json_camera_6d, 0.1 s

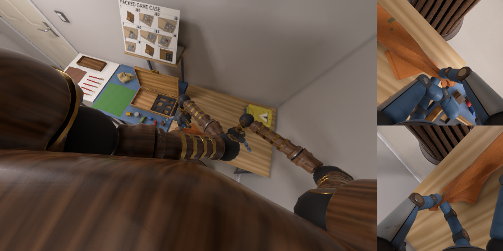R 314 148 958, -10 63 77, 31 -71 63, 1, tips 0 -10 179, 146 0 157, 0 11 179, -145 0 159. L -57 23 1010, -10 63 77, -31 71 -63, 2, tips 0 9 178, -26 0 114, 1 -12 179, -140 0 160. Base. Head 18 69. Camera 1126, 0 -36 -93
{"right": {"position": [0.314, 0.148, 0.958], "rotation": [-0.944, -0.304, 0.126, 0.313, -0.711, 0.629], "gripper": 0.001, "thumb": [0.000, -0.010, 0.179], "index": [0.146, 0.000, 0.157], "middle": [0.000, 0.011, 0.179], "ring": [-0.145, 0.000, 0.159]}, "left": {"position": [-0.057, 0.023, 1.010], "rotation": [0.944, 0.305, -0.125, -0.314, 0.710, -0.630], "gripper": 0.002, "thumb": [0.000, 0.009, 0.178], "index": [-0.026, 0.000, 0.114], "middle": [0.001, -0.012, 0.179], "ring": [-0.140, 0.000, 0.160]}, "base": [0.000, 0.000, 0.000], "head": [0.319, 1.197]}

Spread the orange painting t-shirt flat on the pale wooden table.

{"right": {"position": [0.310, 0.157, 0.952], "rotation": [-0.945, -0.304, 0.123, 0.310, -0.702, 0.641], "gripper": 0.000, "thumb": [0.000, -0.005, 0.177], "index": [0.146, 0.000, 0.157], "middle": [0.000, 0.005, 0.176], "ring": [-0.146, 0.000, 0.158]}, "left": {"position": [-0.061, 0.033, 1.005], "rotation": [0.944, 0.308, -0.119, -0.311, 0.704, -0.639], "gripper": 0.000, "thumb": [0.000, 0.003, 0.175], "index": [-0.026, 0.000, 0.114], "middle": [0.000, -0.006, 0.176], "ring": [-0.140, 0.000, 0.160]}, "base": [0.000, 0.000, 0.000], "head": [0.319, 1.197]}
